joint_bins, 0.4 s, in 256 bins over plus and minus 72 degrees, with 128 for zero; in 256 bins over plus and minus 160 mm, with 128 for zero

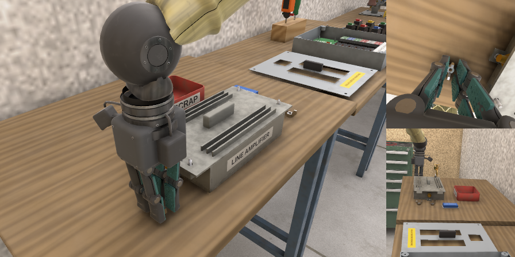R joints 134 19 48 106 -51 -61 73, 680 1 29, 0 0 -100, -21 -98 0, 17. Torso joints 453. Camera 466 253 352, 44 -73 -52, -86 -51 -1

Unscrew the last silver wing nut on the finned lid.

128 128 128 128 128 128 128 68 128
